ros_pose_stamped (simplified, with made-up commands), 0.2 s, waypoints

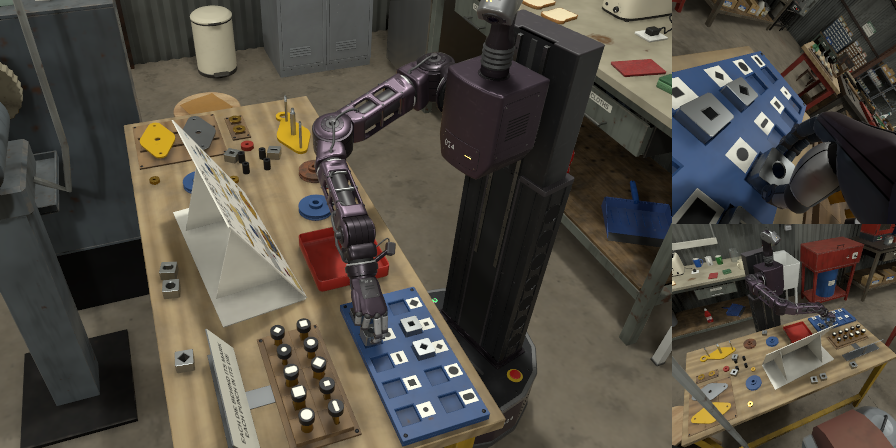R 511 202 863, 13 7 -99, 24 96 10, 30, tips 12 17 104, 20 60 105, 6 60 105, -9 36 47, -18 35 42. Base. Camera 1032 840 1843, -43 -63 -65, -83 56 1
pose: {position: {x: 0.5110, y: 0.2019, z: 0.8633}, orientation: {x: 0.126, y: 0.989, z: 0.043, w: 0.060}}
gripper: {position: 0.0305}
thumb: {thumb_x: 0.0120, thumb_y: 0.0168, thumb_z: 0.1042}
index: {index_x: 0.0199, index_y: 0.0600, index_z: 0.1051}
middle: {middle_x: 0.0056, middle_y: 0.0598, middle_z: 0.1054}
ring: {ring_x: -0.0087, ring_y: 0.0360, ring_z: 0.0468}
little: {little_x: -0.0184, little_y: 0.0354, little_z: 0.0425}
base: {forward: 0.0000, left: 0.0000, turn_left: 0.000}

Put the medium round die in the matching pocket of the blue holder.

pose: {position: {x: 0.5095, y: 0.2000, z: 0.8608}, orientation: {x: 0.126, y: 0.991, z: 0.027, w: 0.042}}
gripper: {position: 0.0160}
thumb: {thumb_x: 0.0137, thumb_y: 0.0408, thumb_z: 0.0972}
index: {index_x: 0.0190, index_y: 0.0476, index_z: 0.1021}
middle: {middle_x: 0.0051, middle_y: 0.0473, middle_z: 0.1012}
ring: {ring_x: -0.0090, ring_y: 0.0354, ring_z: 0.0466}
little: {little_x: -0.0180, little_y: 0.0354, little_z: 0.0424}
base: {forward: 0.0001, left: -0.0001, turn_left: 0.000}
